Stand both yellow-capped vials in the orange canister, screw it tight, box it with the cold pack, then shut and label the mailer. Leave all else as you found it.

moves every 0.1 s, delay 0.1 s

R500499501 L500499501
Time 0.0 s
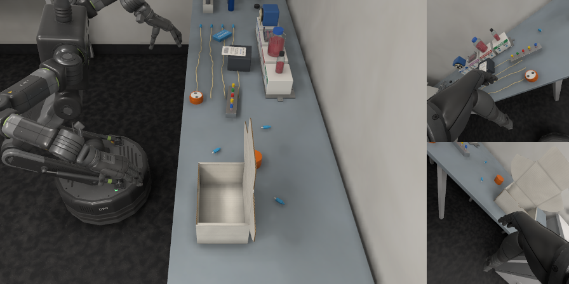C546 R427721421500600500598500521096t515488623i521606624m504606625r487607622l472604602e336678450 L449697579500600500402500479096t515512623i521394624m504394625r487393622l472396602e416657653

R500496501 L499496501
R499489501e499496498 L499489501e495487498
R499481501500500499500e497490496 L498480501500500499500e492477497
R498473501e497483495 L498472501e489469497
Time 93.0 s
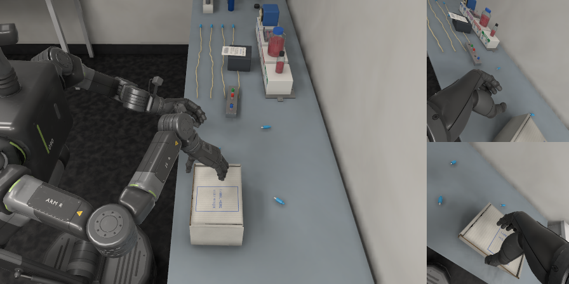C546 R493711423484599501598516510080t515499625i521594626m504594626r487595622l472596606e445671347 L487706473577545454458480411029t515475625i521431626m504431625r488430621l473428609e410720531

hold
B500501499
B504507490
B510517473
B518528454
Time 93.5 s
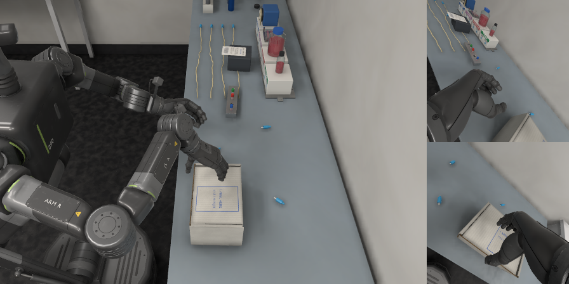C546 R493710422484599502598515509080t515499625i521594626m504594626r487595622l472596606e445671347 L488706471576545453457480412029t515475625i521431626m504431625r488430621l473428609e411720532

L503502504 B523535442
B525538438
B522535443
B517527454
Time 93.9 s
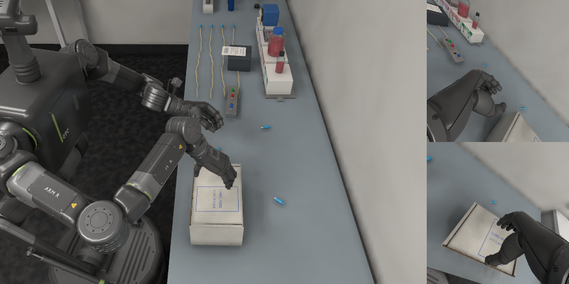C546 R501711415484599504598516491080t515499625i521594626m504594626r487595622l472596606e439671350 L506707465566545439442479421029t515475625i521431626m504431625r488430621l473428609e440720537

B511517471
hold
hold
hold
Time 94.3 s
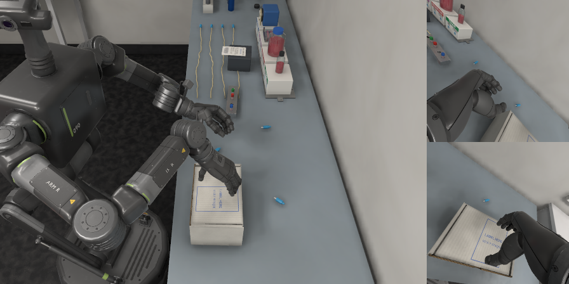C546 R502711412485599505598516485080t515499625i521594626m504594626r487595622l472596606e437671350 L509706462563545436438480424029t515475625i521431626m504431625r488430621l473428609e449720537

hold
hold
hold
hold
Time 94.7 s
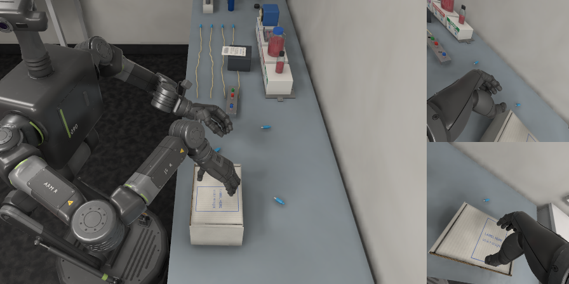C546 R502711412485599505598516486080t515499625i521594626m504594626r487595622l472596606e437671350 L509706462563545436438480424029t515475625i521431626m504431625r488430621l473428609e448720538

hold
hold
L494511510501501499500t500498499i500502499r500503500l500503500
L489524522501501497500t500494499i499505499m500501500
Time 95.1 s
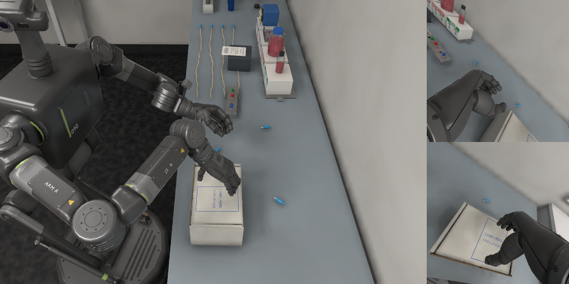C546 R502711412485599505598516486080t515499625i521594626m504594626r487595622l472596606e437671350 L509707462563545436437480425029t515475624i521431626m504431625r488431621l473429609e447720539

L484536537501502495500t500498500i500502500r500501500l500502500e457492556
L481540546502502493500t500499500r500501500e450479565
L479541552503503493500t500495499i500503499m500502500e449465567
L479538554503503493500t499500500i500501500m500499500
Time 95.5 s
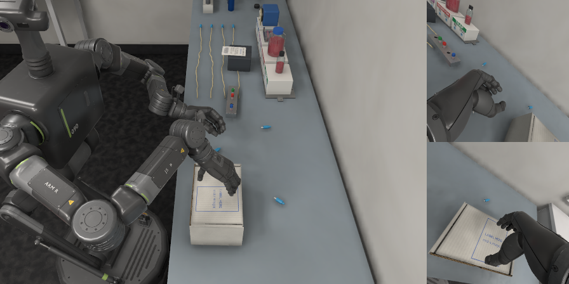C546 R502710412485599505598516486080t515499625i521594626m504594626r487595622l472596606e437671350 L503721477564542436435486426024t515472624i521434625m504432625r488433621l473431610e433717557

L482531552503502493500i500499500m500501500e456459547
L484524549503502493500t500503501e458465534
L487517543503502494500e461473523
L489511538503501494500e456486513
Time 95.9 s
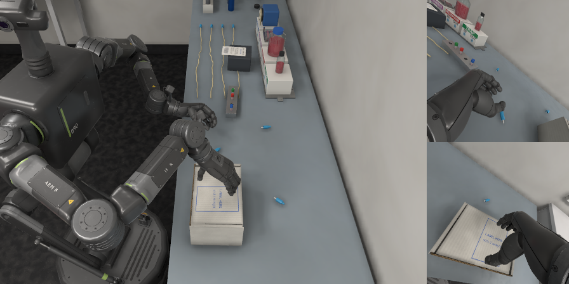C546 R502711412485599505598516486080t515499625i521594626m504594626r487595622l472596606e437671350 L496733498566538435431496428024t515472624i521434625m504433625r488433621l473431610e415701576

L491507536503500494500e445499505
L490505545504500494500e429506496
L490501553506500493500e422510485
L491496562508499491500e421513475
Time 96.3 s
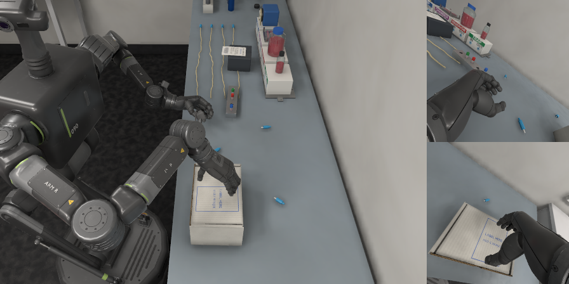C546 R502711412485599505598516486080t515499625i521594626m504594626r487595622l472596606e437671350 L492736514568536435430505429024t515473625i521434625m504433625r488433621l473431610e393698579

L493490566509498490500e427522462
L495485567511498491500e443529455
L497481565512498492500e462531456
L500477564513497492500
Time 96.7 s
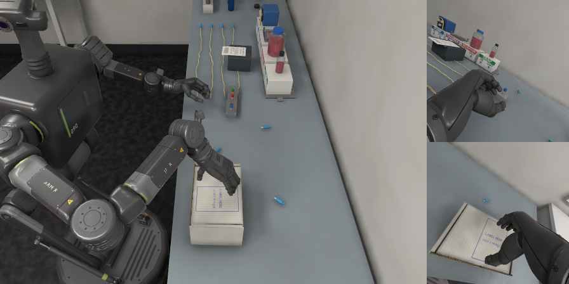C546 R501710412485599505598516486080t515499625i521594626m504594626r487595622l472596606e437671350 L489731544573536443433525430024t515473625i521434625m504433625r488433621l473431610e362708562

L502474563515497491500
L504474562517496492500e506511494
L506474562519496492500e513510499
L508476561521496493500e520512501
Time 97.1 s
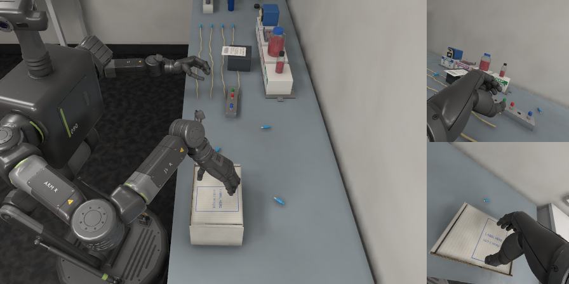C546 R501710412485599505598516486080t515499625i521594626m504594626r487595622l472596606e437671350 L490722568579539453439545435024t515473625i521434625m504433625r488433621l473431610e361713558

L508480562523495493500e527518499
L510486564526494493500
L511493564528494493500
L512504562530495494500
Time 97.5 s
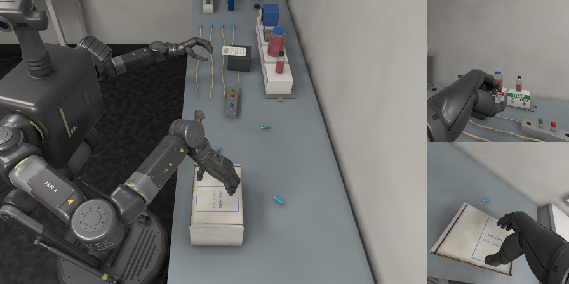C546 R501710412485599505598516486080t515499625i521594626m504594626r487595622l472596606e437671350 L494716594586544472448570451024t515473625i521433625m504433625r488433621l473431610e372719558

L511515559530495495500
L511525554529495496500
L509532548527495497500
L507533536522497498500
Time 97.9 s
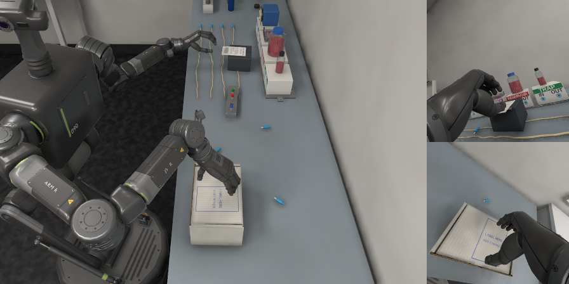C546 R502710412485599505598515486080t515499625i521594626m504594626r487595622l472596606e437671350 L498723619590544496456588480024t515473625i521433625m504433625r488433621l473431610e394725558

L505529526517498499500
L502518514510498500500
hold
hold
